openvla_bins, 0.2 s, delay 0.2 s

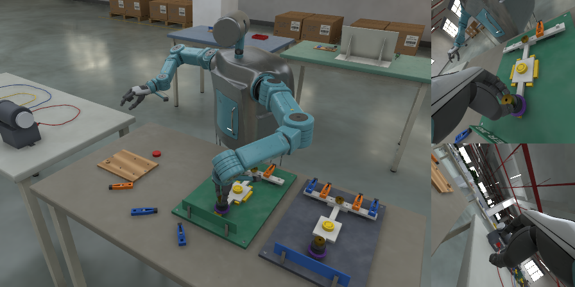R -431 -183 1552, -67 73 13, -42 -22 -88, 29, tips 15 17 124, 15 77 125, 6 44 74. L 22 173 1030, -3 86 51, 19 50 -84, 19, tips 15 -30 124, 24 -64 125, 6 -63 125. Base. Camera 748, 2 -86 -51

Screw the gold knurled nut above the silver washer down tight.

128 128 128 128 128 128 76 128 128 128 128 128 128 128 128 128 128 128 128 128 127 128 51 127 149 136 130 117 131 128 117 133 128 128 128
